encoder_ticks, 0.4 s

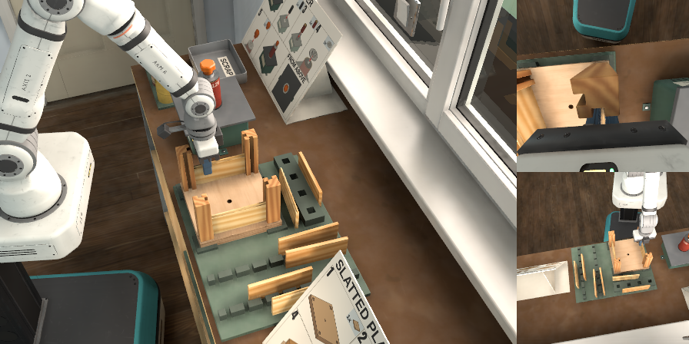R joints -9 23 126 0 31 -6, 471 64 86, 0 0 -100, -25 97 0, 7. Torso joints 465. Camera 553 -933 1138, 3 68 -73, 100 -6 -2
1948,2314,3480,2049,2396,1980,7,465

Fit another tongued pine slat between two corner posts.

1948,2319,3481,2049,2389,1980,24,465
